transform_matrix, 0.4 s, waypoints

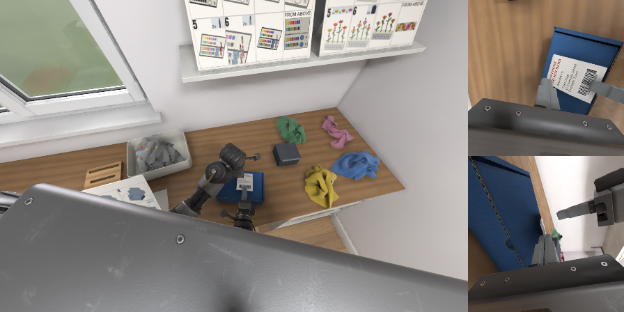R 370 19 113, 96 12 -24, 24 3 97, 0. L 459 52 141, 27 -14 -95, -96 -16 -25, 0. Base. Head 12 58. Camera 116 16 807, 52 11 -85, 21 -98 0
right matrix: -0.123 0.238 0.963 0.370 0.992 0.030 0.119 0.019 0.000 0.971 -0.240 0.113; gripper: 0.000
left matrix: 0.118 -0.955 0.272 0.459 -0.978 -0.160 -0.138 0.052 0.175 -0.249 -0.952 0.141; gripper: 0.000
base: 0.000 0.000 0.000
head: 0.209 1.012

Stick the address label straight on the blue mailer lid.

right matrix: -0.123 0.241 0.963 0.365 0.992 0.025 0.121 0.017 0.005 0.970 -0.242 0.090
left matrix: 0.121 -0.952 0.280 0.462 -0.978 -0.162 -0.130 0.021 0.169 -0.258 -0.951 0.083
head: 0.211 1.009
